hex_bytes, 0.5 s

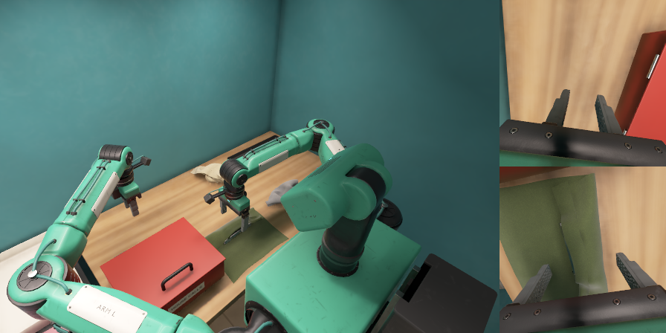R -30 775 707, -1 100 0, -68 -1 73, 100. L -366 709 683, 0 100 1, 70 0 -72, 40. Base. Camera 841, 2 61 79, 100 -3 0

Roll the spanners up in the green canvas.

7F980092B8008008001C7800800800800800800A38800800800
